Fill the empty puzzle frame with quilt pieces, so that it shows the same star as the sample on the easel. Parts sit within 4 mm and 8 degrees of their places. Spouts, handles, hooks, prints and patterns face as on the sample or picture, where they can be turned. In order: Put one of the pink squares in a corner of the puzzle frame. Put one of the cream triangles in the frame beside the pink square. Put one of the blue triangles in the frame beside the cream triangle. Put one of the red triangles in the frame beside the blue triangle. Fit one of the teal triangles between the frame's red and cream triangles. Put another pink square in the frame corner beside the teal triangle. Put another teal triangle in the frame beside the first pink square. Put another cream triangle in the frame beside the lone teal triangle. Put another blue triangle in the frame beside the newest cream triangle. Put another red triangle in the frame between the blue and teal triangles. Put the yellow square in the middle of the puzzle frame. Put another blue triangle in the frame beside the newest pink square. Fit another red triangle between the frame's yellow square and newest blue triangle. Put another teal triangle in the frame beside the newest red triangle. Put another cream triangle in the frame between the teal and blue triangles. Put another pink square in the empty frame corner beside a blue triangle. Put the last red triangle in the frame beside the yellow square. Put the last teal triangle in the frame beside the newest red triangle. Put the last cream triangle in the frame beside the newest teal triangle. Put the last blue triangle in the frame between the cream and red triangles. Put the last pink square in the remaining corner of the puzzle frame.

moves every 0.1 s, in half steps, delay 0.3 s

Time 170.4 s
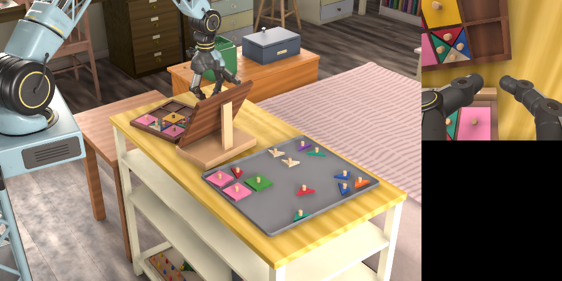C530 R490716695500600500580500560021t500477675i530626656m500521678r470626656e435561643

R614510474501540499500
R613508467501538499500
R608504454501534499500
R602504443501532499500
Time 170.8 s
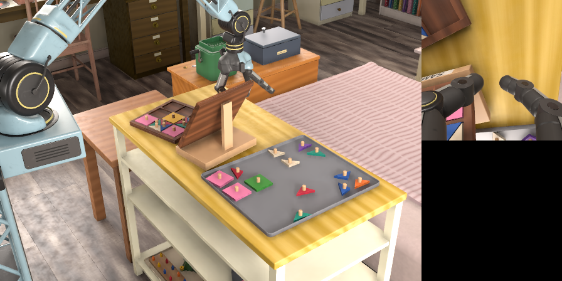C530 R514717690499600500594501535021t500477675i530626656m500521678r470626656e445570643

R594502432500528497500
R586502422499522499500
R578500414500514500500
R572502405500508500500e530492454
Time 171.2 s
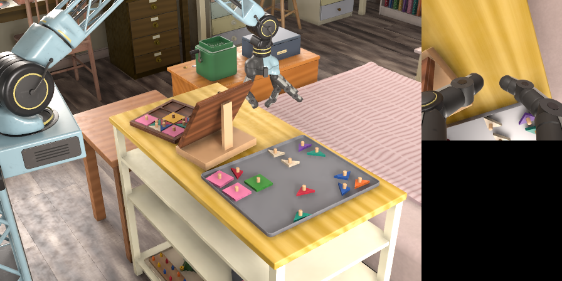C530 R536718680499600500599501511021t500477675i530626656m500521678r470626656e456578640

R565502401e526488453
R559504401
R556506399
R556506396
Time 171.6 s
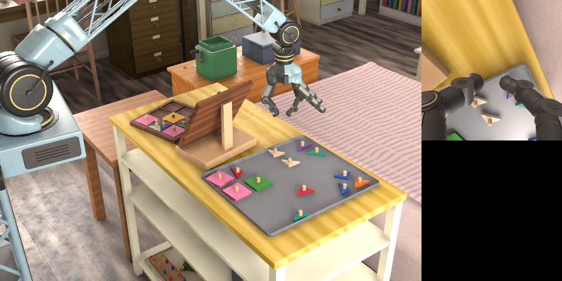C530 R551717662500600500600500501021t500477675i530626656m500521678r470626656e465581632

R553508396
R552510397
R551514396
R549516394
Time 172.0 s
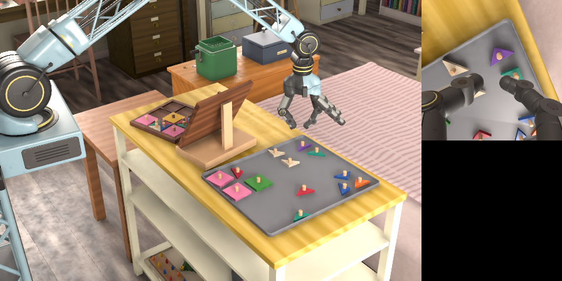C530 R563717640500600500600500502021t500477675i530626656m500521678r470626656e472582621

R546518395
R548520396
R546522397
R546526400
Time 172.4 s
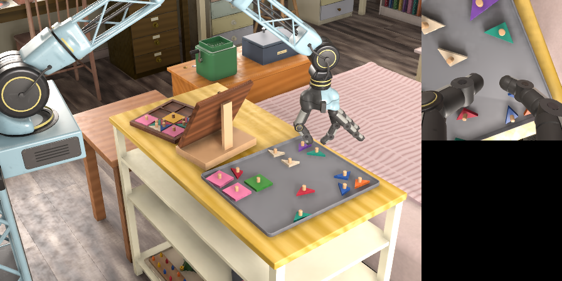C530 R573720619500600500600500502021t500477675i530626656m500521678r470626656e480585609

R539526410
R534526424
R526524444
R519524460e504504484
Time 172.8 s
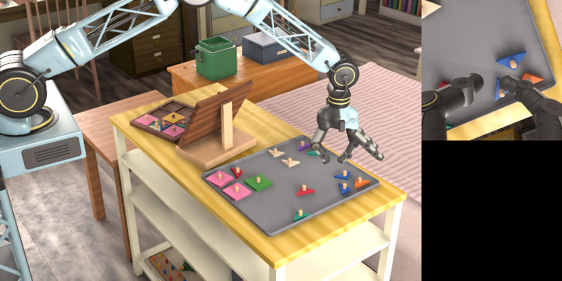C530 R582724597500600500600500502021t500477675i530626656m500521678r470626656e487590597

R512518479e500498494
R507512493
hold
hold
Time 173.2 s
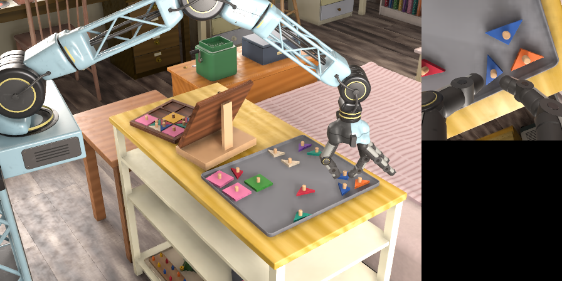C530 R586728586500600500600500502021t500477675i530626656m500521678r470626656e491596590

hold
R504514501
R507522501500502500500
R507530501
R506530500
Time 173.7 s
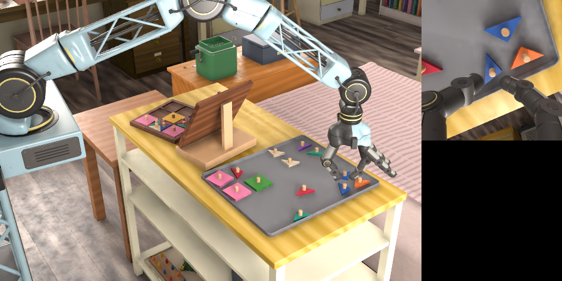C530 R587729586500600500600500502021t500477675i530626656m500521678r470626656e492598589

R503526500
R501520501
hold
hold
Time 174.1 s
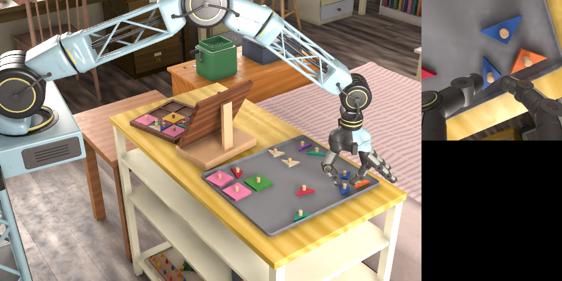C530 R587734586500600500600500501021t500477675i530626656m500521678r470626656e493601589

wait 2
Rt500507500m500492500
hold
Rm500492500
Rm500495499
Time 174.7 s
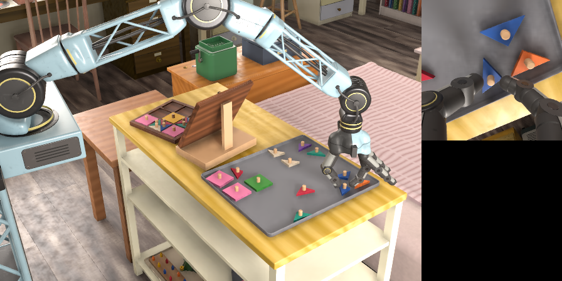C530 R587735586500600500600500501021t500477675i530626656m500521678r470626656e493602589

Rm500495499
Rt500502501m500492499
Rt500503501m500491499
Rt500504501m500490498
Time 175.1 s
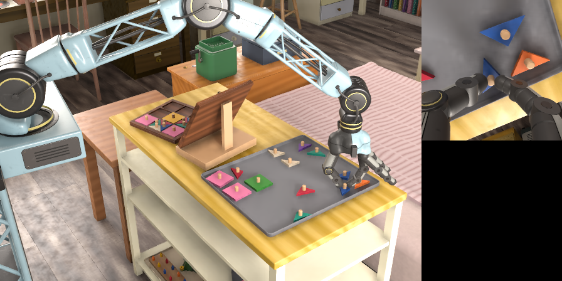C530 R587735586500600500600500501008t500482676i530626656m500513678r470626656e493602589

R503506500t500506500m500490497
Rt500507498m500489495
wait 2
Rt500486500m500509500
Rt500488499m500508500
Rt500488498m500508500
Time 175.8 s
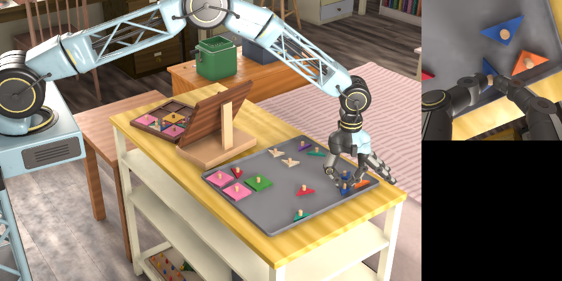C530 R587735586500600500600500501005t500483677i530626656m500512679r470626656e493602589

Rt500496499m500505500
Rt500502499m500502499
Rt500505500
Rt500505500
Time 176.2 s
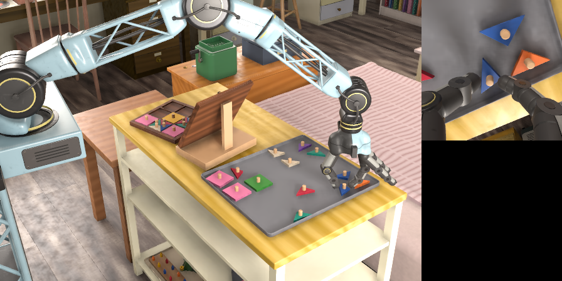C530 R587735586500600500600500501024t500472676i530626656m500519679r470626656e493603589

Rt500504500
hold
hold
hold
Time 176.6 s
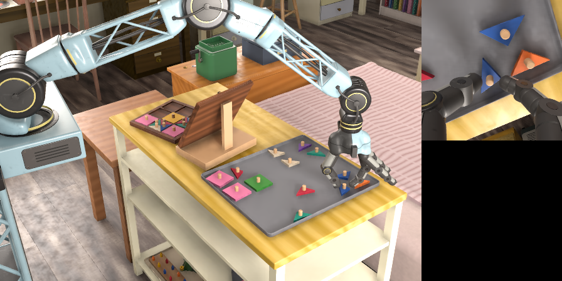C530 R587735586500600500600500501021t500476676i530626656m500520678r470626656e493602589

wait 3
Rt500506500m500492500
hold
Rm500491500
hold
Rt500502500m500495499
Rt500504499m500493498
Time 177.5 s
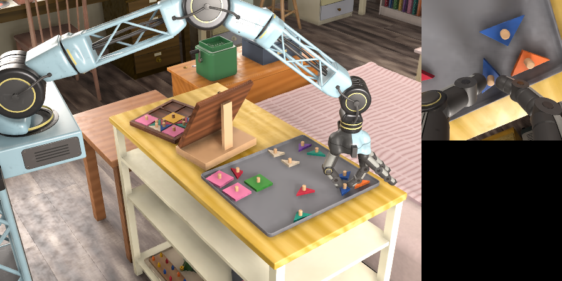C530 R587735586500600500600500501009t500481676i530626656m500514678r470626656e493602589

Rt500505499m500492497
Rt500507498m500491496
Rt500508498m500490495
Rm500489495
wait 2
R504502501
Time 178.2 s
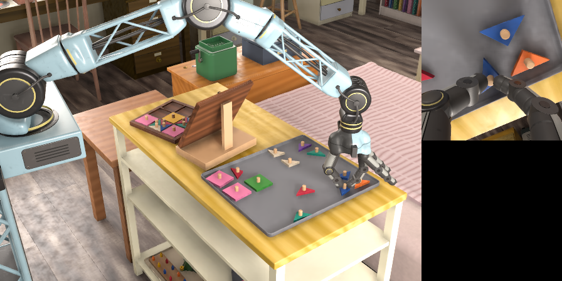C530 R587735586500600500600500501006t500483676i530626656m500512679r470626656e493602589

R503496500
R501480501
R500464503
R496450516
R489444531
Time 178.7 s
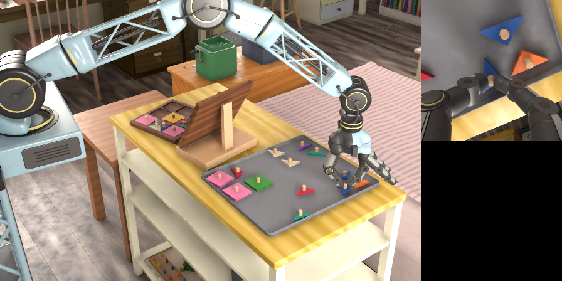C530 R587735586500600500600500501006t500483677i530626656m500512678r470626656e493602589

R477444558
R466450578
R461462598
R457476605
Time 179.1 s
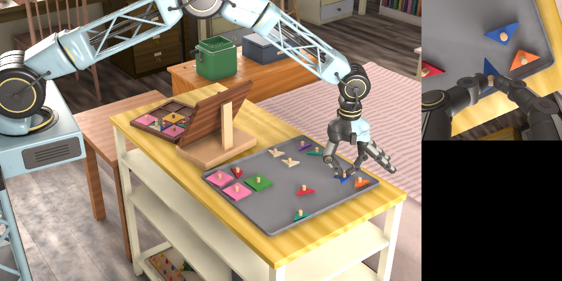C530 R586725589500600500600500501006t500483677i530626656m500512678r470626656e490594591

R457488608
R457496608
R455502610
R455506610
